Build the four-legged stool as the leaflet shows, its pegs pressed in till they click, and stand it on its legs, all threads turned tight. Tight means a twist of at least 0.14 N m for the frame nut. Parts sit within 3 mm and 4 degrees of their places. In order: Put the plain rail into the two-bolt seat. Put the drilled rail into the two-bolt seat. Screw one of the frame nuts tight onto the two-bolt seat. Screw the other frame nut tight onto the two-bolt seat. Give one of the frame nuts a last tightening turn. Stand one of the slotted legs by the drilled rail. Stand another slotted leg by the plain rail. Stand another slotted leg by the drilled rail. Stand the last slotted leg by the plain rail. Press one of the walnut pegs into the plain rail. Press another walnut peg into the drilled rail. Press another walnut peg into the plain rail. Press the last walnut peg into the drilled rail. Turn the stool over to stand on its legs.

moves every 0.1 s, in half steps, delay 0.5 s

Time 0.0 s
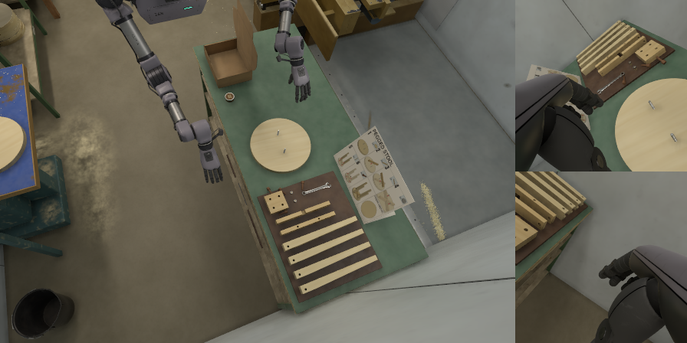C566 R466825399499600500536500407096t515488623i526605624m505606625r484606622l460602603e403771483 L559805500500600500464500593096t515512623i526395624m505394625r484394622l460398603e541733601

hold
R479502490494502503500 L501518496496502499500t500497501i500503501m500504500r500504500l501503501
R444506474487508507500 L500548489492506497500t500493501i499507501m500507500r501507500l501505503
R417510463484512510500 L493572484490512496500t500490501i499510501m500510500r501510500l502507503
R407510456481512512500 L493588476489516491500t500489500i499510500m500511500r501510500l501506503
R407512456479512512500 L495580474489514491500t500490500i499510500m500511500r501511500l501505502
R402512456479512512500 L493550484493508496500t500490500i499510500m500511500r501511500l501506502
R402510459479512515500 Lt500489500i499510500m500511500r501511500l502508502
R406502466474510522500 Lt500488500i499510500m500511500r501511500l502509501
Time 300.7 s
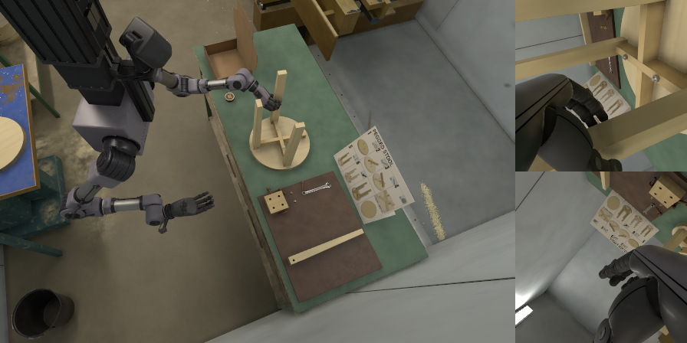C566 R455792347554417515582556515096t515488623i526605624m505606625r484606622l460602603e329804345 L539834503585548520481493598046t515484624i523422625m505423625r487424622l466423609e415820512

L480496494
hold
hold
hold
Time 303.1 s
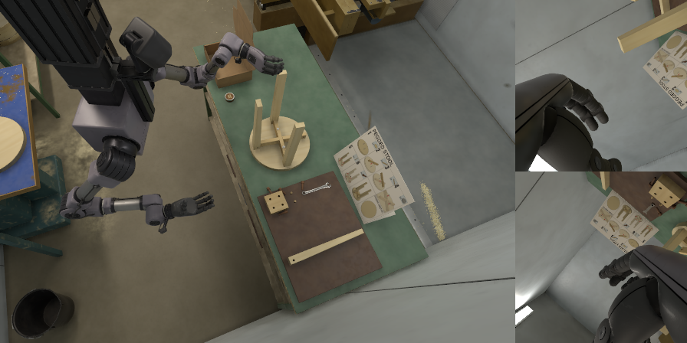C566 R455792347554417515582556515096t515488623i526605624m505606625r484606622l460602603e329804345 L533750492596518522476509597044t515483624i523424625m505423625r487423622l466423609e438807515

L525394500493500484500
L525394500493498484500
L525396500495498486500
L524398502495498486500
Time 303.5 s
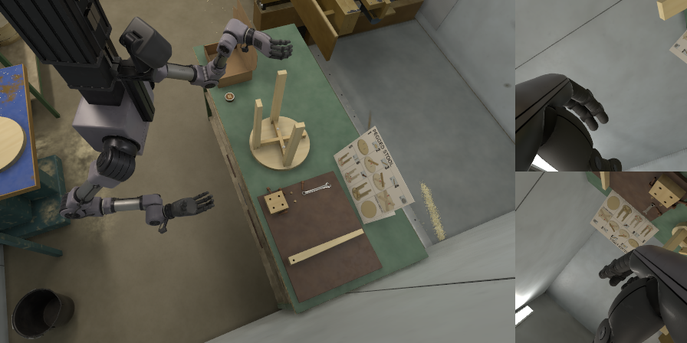C566 R455792347554417515582556515096t515488623i526605624m505606625r484606622l460602603e329804345 L539727493597508522477516596044t515483624i523424625m505423625r487423622l466423609e454796509

L524394502495498486500
L524398499495500486500
L524398499495500486500
L521404502496498487500
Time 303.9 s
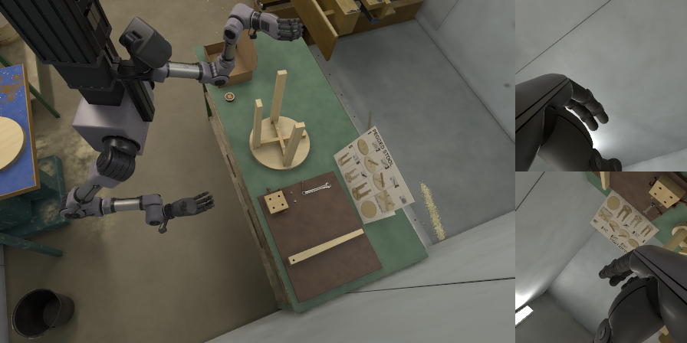C566 R455792347554417515582556515096t515488623i526605624m505606625r484606622l460602603e329804345 L546703493597498523478523595044t515483624i523424625m505423625r487423622l466423609e467781502

L511440500497498491500
L503482500
hold
hold
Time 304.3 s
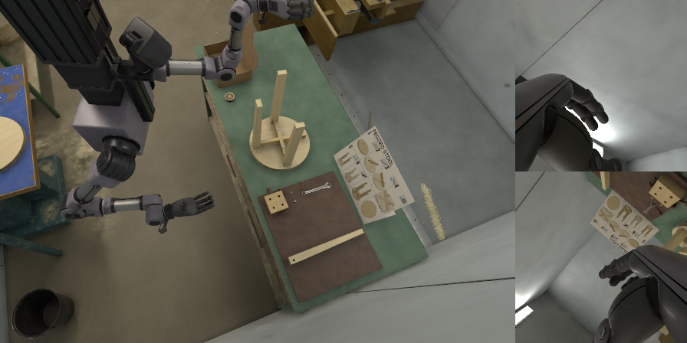C566 R455792347554417515582556515096t515488623i526605624m505606625r484606622l460602603e329804345 L551679493597489523480529594044t515483624i523424625m505423625r487423622l466423609e475764495

hold
hold
hold
L500502500
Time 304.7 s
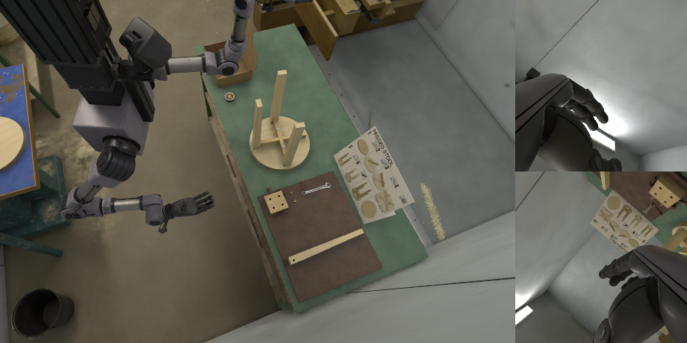C566 R455792347554417515582556515096t515488623i526605624m505606625r484606622l460602603e329804345 L554665493596484524481532593044t515483624i523424625m505423625r487423622l466423609e477753492

hold
hold
hold
B502500497
B507500490
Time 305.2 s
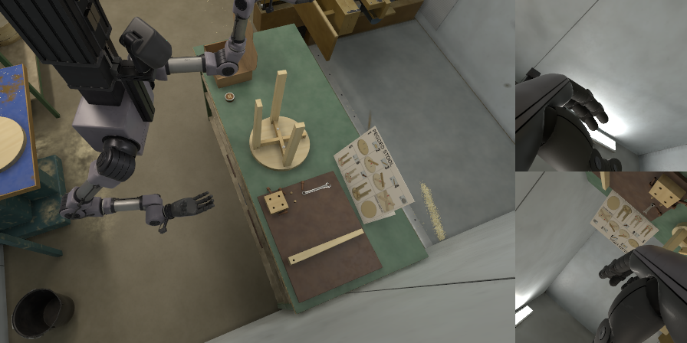C566 R455792347554417515582556515096t515488623i526605624m505606625r484606622l460602603e329804345 L554666493596484525481532593044t515483624i523424625m505423625r487423622l466423609e477753492

B515500479
B524500467
B532499456
B538499448
B543498440
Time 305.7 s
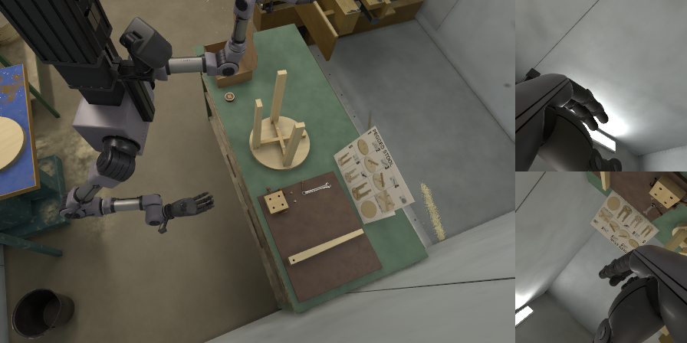C566 R455792346554417515582556514096t515488623i526605624m505606625r484606622l460602603e329804345 L555666492596484524482532593044t515483624i523424625m505423625r487423622l466423609e478753492

B548498433
B551497429
B553497426
B556497422
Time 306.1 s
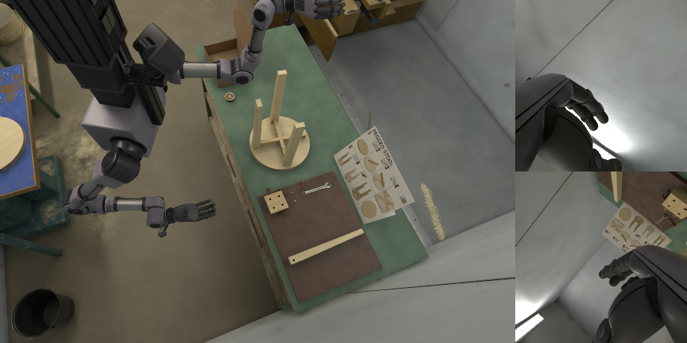C566 R458792337556417508583556505096t515488623i526605624m505606625r484606622l460602603e331804349 L573666471598484513493532595044t515483624i523424625m505423625r487423622l466423609e494753481

B554497424
B553497426
B551497429
B548498433
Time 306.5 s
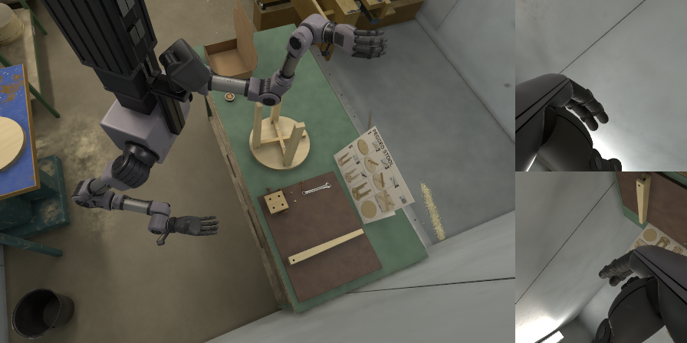C566 R460792320556417497582556488096t515488623i526605624m505606625r484606622l460602603e339804358 L601666427598484492512532594044t515483624i523424625m505423625r487423622l466423609e524753455

B543498440
B537499448
B530499458
B522499469
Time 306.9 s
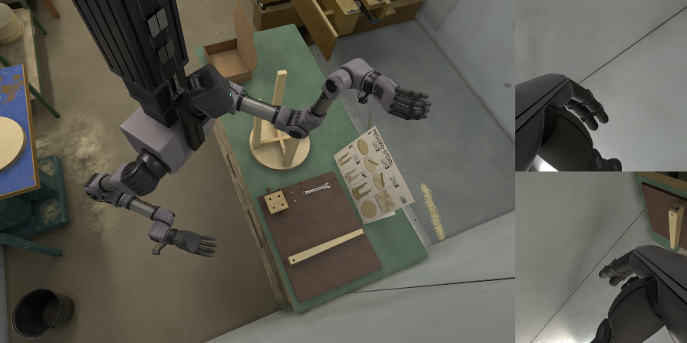C566 R458792301554417484577556469096t515488623i526605624m505606625r484606622l460602603e349804366 L620666372594484470534532589044t515483624i523424625m505423625r487423622l466423609e552753417

B515500479
B507500489
hold
hold
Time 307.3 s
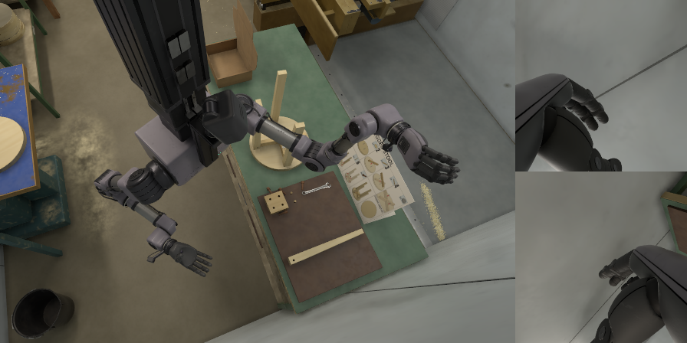C566 R454792287550417475570556456096t515488623i526605624m505606625r484606622l460602603e359804370 L626666328587484454549532581044t515483624i523424625m505423625r487423622l466423609e568753382

hold
hold
hold
L497546500504502516500
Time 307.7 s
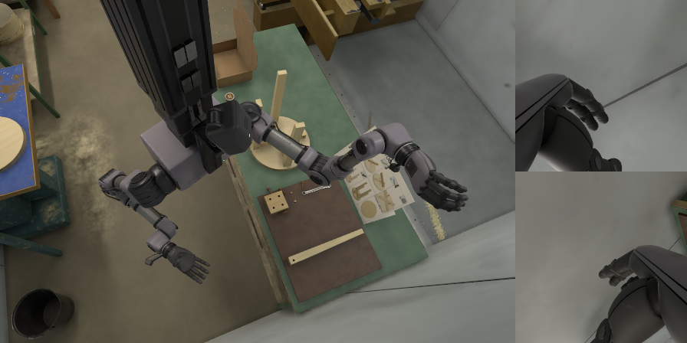C566 R452792283549417472568556452096t515488623i526605624m505606625r484606622l460602603e362804371 L626666314584484449553532578044t515483624i523424625m505423625r487423622l466423609e571753369

L494594500509504530500
L493610498511504534500
L493608498511502537500
L493606498511502537500
